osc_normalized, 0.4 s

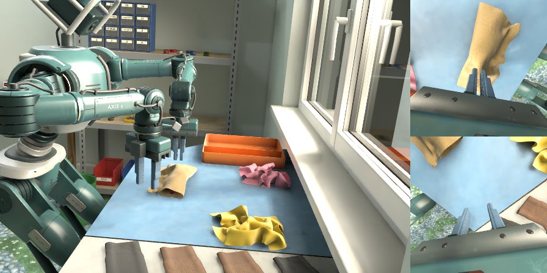R 348 -301 845, 1 1 -100, 87 -50 0, 39. L 391 -26 824, 1 -1 -100, -100 -4 -1, 8. Base. Camera 541 -1229 1242, -6 96 -28, 100 7 6

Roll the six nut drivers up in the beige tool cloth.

[0.000, 0.000, 0.000, 0.000, 0.000, 0.000, 0.29, 0.000, 0.001, 0.025, 0.000, -0.002, 0.012, 0.91, 0.000, 0.000, 0.000]
